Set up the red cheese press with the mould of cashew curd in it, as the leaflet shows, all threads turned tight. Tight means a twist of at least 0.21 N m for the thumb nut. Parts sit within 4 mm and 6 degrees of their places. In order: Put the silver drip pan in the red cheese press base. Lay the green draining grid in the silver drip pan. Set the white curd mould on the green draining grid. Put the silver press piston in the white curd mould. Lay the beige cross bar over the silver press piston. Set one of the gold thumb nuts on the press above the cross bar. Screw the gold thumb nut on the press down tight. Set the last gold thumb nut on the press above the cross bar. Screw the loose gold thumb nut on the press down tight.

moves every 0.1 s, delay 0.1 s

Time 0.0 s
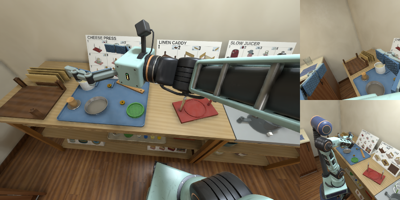C551 R458547325408507538538507592138e548502225 E518551

hold
B500502501
B499506504
B498511507
B496516511
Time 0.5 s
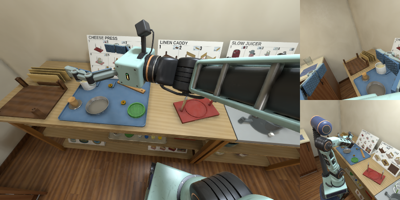C551 R458547324408507538538507592138e548502225 E518551

B495521515
B495526518
B494530520
B493532521
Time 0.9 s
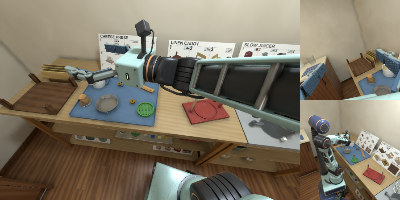C551 R458547325408507538538507592138e549502224 E518551

B492534522
B492535524
B492535524
B493534524
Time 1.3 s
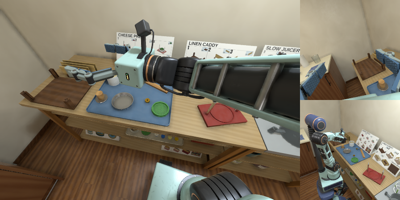C551 R458547324408507538538507592138e550502224 E518551

B493533522
B493531521
B494527518
B495523516
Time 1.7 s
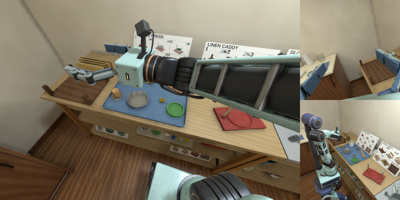C551 R458547325408507538538507592138e550502224 E518551

B496519513
B497514509
B499508505
hold
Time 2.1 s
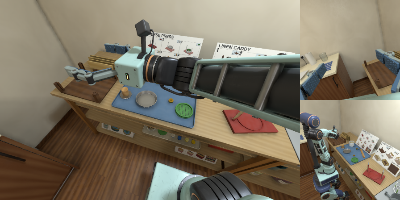C551 R458547325408507538538507592138e549502225 E518551

hold
hold
hold
R500502501
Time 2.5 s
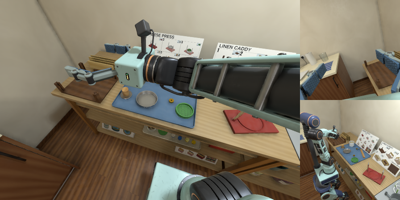C551 R458547325408507538538507592138e548502225 E518551

R501509503500503497500
R503518506500506493500
R507524511498507489500
R511526518494506486500
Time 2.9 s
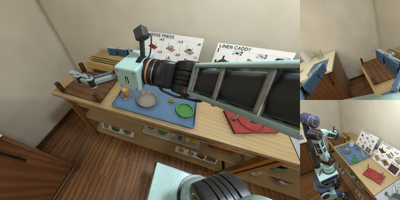C551 R459552327411514543544504590138e548502224 E518551

R514522522491503485500
R516518522489501486490
R516517521487499487500
R515518519486497487480
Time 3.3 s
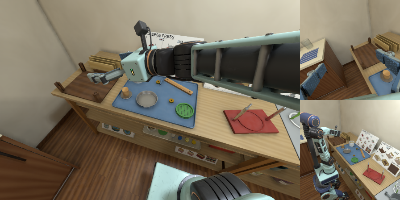C551 R465561336418538542548507588137e546501228 E518551

R513519517486496488500
R512520515486496489485
R512522515486496489500
R512525515486495489478
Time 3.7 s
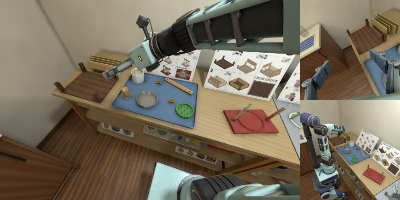C551 R471570343424559527545517588108e542500242 E518551

R513530517486496489500
R515535520487498489470
R515539522492502491500
R515542523498506493473
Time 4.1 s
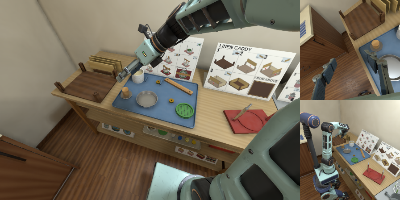C551 R477583352434575510544528585078e539501262 E518551

R513540520505510494500
R510535517510513494484
R507529513512514494500
R505525512513513495488
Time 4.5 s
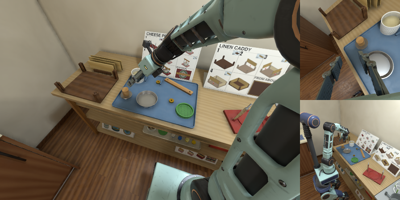C551 R482600360444579525559517579048e538503269 E518551

R505523510513513494500
R504520508512513493489
R502513505508509495500
R502508503505506497500
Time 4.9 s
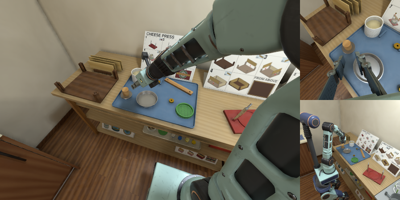C551 R484610365458577548574498568031e537502267 E518551

R501506502503504498500
R500506501503503498500
R500506502503503498500
R501507502503504498500e506502508
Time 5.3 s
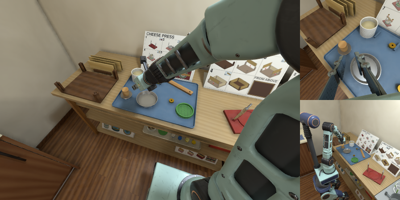C551 R484613366463575555577492563031e536502267 E518551

R500506502503504498491e515502511
R501508501503505496500e520504517
R500511502505507495500e515506521
R498514503506508495493e505508524
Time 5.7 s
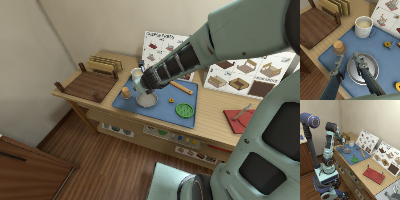C551 R485617366472574561581485556022e541504272 E518551

R494517503507509494500
R492522501508512491500
R487524497507513490500
R482523491505513489500
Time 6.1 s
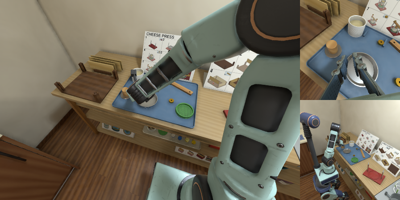C551 R482625367490569572586470540017e539509286 E518551

R480518487503511491500
R481512486501508494500
R488506491500505497500
R495502496
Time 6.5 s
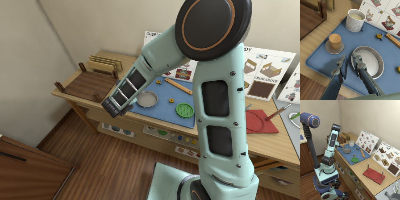C551 R474632362509566574587459526017e525519298 E518551

hold
hold
hold
E488495
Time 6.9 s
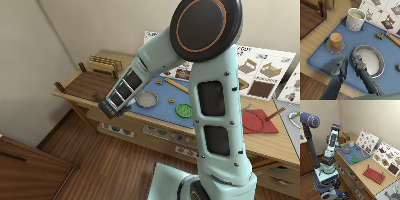C551 R474632361509566574587459526017e523520299 E518551

E462483
E433470
E415461
E418463
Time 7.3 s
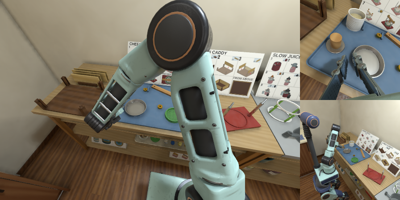C546 R451634354496566575581459541017e511521301 E508546

E442474
hold
hold
hold
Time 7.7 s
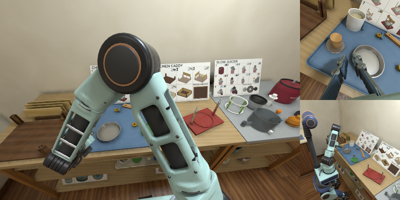C540 R422636336478566572569459559017e493524300 E493540

hold
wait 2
R503511507500500499500
R505521513
R505525515500499499500
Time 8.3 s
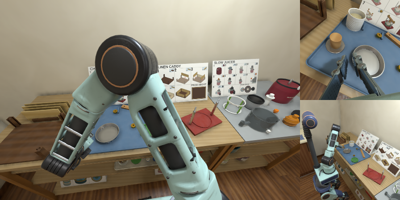C540 R421638337478566571568458560017e491525301 E493540

R506523512
R505519509
R503513506
R501506502
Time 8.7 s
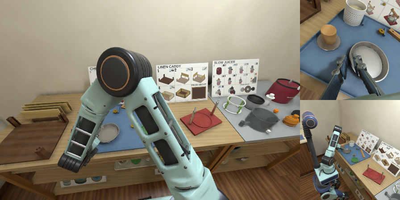C540 R424648342478566571567458560017e488531306 E493540

hold
hold
R500500500500500500483
hold
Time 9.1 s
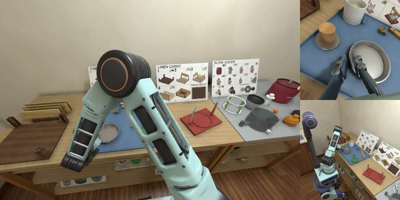C540 R424649343478566571568458560017e488532307 E493540

hold
hold
hold
hold
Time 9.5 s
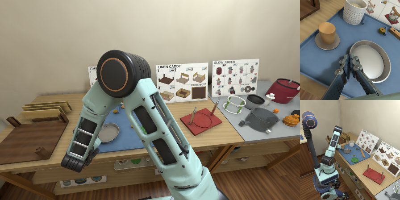C540 R424649343478566571568458560004e488532307 E493540

R500487500
R501474501500502500500
R509463506500506500500
R518460511500510500500
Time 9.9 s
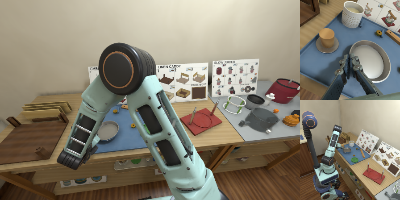C540 R424642343479567572569458559004e491528305 E493540

R530465517500511500500
R540474521501512500500
R546483523501512499500e524487491
R547488522501512499500
